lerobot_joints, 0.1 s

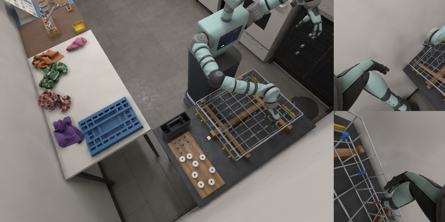R joints 94 41 -82 70 81 -81 67, 666 -161 1038, 5 -34 -94, 99 13 1, 21, tips 14 23 105, 20 56 105, 6 56 105. L joints 139 69 -84 98 140 -111 95, 435 152 1367, 0 0 -100, -100 0 0, 81, tips 13 10 103, 18 -89 104, 3 -90 105. Torso joints 277. Base. Camera 773 -806 2101, -42 16 -89, 52 85 -10
{"right_j1.pos": 93.7, "right_j2.pos": 41.1, "right_j3.pos": -82.5, "right_j4.pos": 70.5, "right_j5.pos": 80.8, "right_j6.pos": -80.8, "right_j7.pos": 66.8, "right_grip.pos": 25, "right_thumb_x.pos": 14.2, "right_thumb_y.pos": 22.7, "right_thumb_z.pos": 104.7, "right_index_x.pos": 20.1, "right_index_y.pos": 55.5, "right_index_z.pos": 105.4, "right_middle_x.pos": 5.8, "right_middle_y.pos": 56.1, "right_middle_z.pos": 105.4, "left_j1.pos": 139.5, "left_j2.pos": 69.5, "left_j3.pos": -84.0, "left_j4.pos": 97.7, "left_j5.pos": 139.5, "left_j6.pos": -110.7, "left_j7.pos": 94.6, "left_grip.pos": 100, "left_thumb_x.pos": 12.7, "left_thumb_y.pos": 10.3, "left_thumb_z.pos": 103.3, "left_index_x.pos": 17.8, "left_index_y.pos": -89.0, "left_index_z.pos": 104.3, "left_middle_x.pos": 3.4, "left_middle_y.pos": -89.5, "left_middle_z.pos": 105.2, "t1.pos": 277.4, "forward.pos": 0.0, "left.pos": 0.0, "turn_left.pos": 0.0}

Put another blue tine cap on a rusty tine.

{"right_j1.pos": 92.5, "right_j2.pos": 48.7, "right_j3.pos": -82.6, "right_j4.pos": 77.2, "right_j5.pos": 81.8, "right_j6.pos": -84.0, "right_j7.pos": 71.4, "right_grip.pos": 25, "right_thumb_x.pos": 13.3, "right_thumb_y.pos": 22.8, "right_thumb_z.pos": 104.5, "right_index_x.pos": 20.1, "right_index_y.pos": 55.6, "right_index_z.pos": 105.4, "right_middle_x.pos": 5.8, "right_middle_y.pos": 56.1, "right_middle_z.pos": 105.3, "left_j1.pos": 139.2, "left_j2.pos": 69.4, "left_j3.pos": -84.0, "left_j4.pos": 97.5, "left_j5.pos": 139.4, "left_j6.pos": -110.6, "left_j7.pos": 94.4, "left_grip.pos": 100, "left_thumb_x.pos": 12.7, "left_thumb_y.pos": 10.3, "left_thumb_z.pos": 103.3, "left_index_x.pos": 17.8, "left_index_y.pos": -89.0, "left_index_z.pos": 104.3, "left_middle_x.pos": 3.4, "left_middle_y.pos": -89.5, "left_middle_z.pos": 105.2, "t1.pos": 277.3, "forward.pos": 0.0, "left.pos": 0.1, "turn_left.pos": 0.0}
